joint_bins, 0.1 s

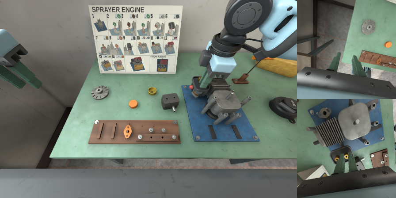R joints 134 44 -90 109 100 -95 164, 487 -197 113, 0 0 -100, -99 15 0, 12. L joints 147 67 -89 119 -70 105 -125, 413 319 188, 0 0 -100, 0 -100 0, 36. Torso joints 328. Base. Head 0 54. Camera 211 0 399, 58 0 -81, 0 -100 0

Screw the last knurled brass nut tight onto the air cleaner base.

128 128 128 128 129 127 128 0 128 128 128 128 128 128 128 83 128 128 128 128 128 128
